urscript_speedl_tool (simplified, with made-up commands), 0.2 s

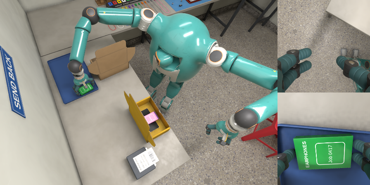R -314 934 534, -1 100 0, -78 -1 -62, 93, tips 0 -56 146, 12 54 146, -12 55 146. L 410 765 182, -3 100 -5, -80 0 60, 40, tips 0 29 145, 12 -28 147, -12 -28 146. Base. Camera 956, 4 88 48, 100 -5 0

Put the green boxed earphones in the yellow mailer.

right: speedl(in_tool([0.000, 0.000, 0.000, 0.00, 0.00, 0.00]), a=5)
right: rq_move(96)
right: set_thumb([0.000, 0.006, 0.000])
right: set_index([0.000, 0.012, 0.000])
right: set_middle([0.000, 0.012, 0.000])
left: speedl(in_tool([0.000, 0.000, 0.000, 0.00, 0.00, 0.00]), a=5)
left: rq_move(175)
left: set_thumb([0.000, 0.000, 0.000])
left: set_index([0.000, 0.000, 0.000])
left: set_middle([0.000, 0.000, 0.000])
set_base([0.000, 0.000, 0.00])
